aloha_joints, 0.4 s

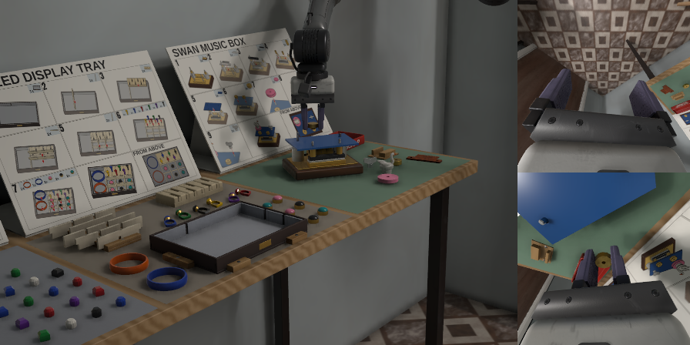R joints 33 97 -60 92 96 -64 -10, 332 -664 86, 0 0 -100, 10 -100 0, 23. L joints 88 10 -83 91 88 -97 81, 497 -47 232, 0 0 -100, 0 -100 0, 94. Torso joints 369. Base. Camera 1998 -544 479, -95 -14 -29, -14 99 -3
[1.531, 0.168, -1.440, 1.583, 1.533, -1.696, 1.410, 1.00, 0.582, 1.692, -1.045, 1.602, 1.668, -1.110, -0.180, 0.25, 0.369, 0.000, 0.000, 0.000]

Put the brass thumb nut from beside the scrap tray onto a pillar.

[1.531, 0.168, -1.440, 1.583, 1.533, -1.695, 1.410, 1.00, 0.632, 1.579, -0.936, 1.508, 1.601, -1.271, -0.951, 0.00, 0.369, 0.000, 0.000, 0.000]
